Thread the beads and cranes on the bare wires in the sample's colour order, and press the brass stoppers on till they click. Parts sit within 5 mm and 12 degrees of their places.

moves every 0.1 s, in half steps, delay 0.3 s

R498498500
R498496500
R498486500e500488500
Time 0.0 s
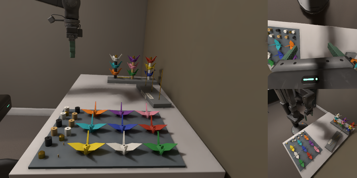C517 R430534476500600500473500596110e342446468

R498474500e500472500
R500462500e500460500
R498452500e500458500
R498446500e496458500
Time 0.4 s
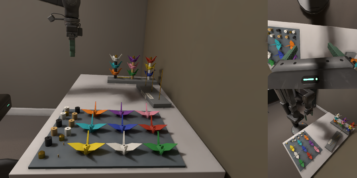C517 R430532476500600500473500596110e342445468

R498450500e498458500
R498456500e500458500
R498460500e500458500
R498458500e500458500
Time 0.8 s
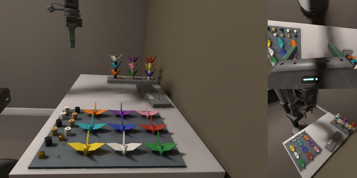C517 R430521476500600500473500596110e342436467

R498458500e500458500
R498458500e500458500
R498458498e500458500
R500456498e500458500
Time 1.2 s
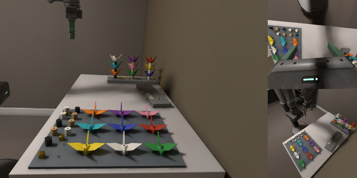C517 R430512476500600500473500596110e342427467

R500458500e500458500
R498458500e500458500
R498460500e500458500
R498462500e502458500
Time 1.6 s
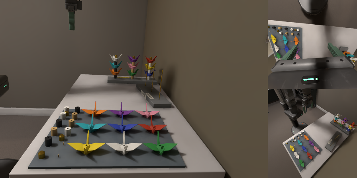C517 R430503476500600500473500596110e342418467

R498472500e504460500
R498484500e502474500
hold
hold
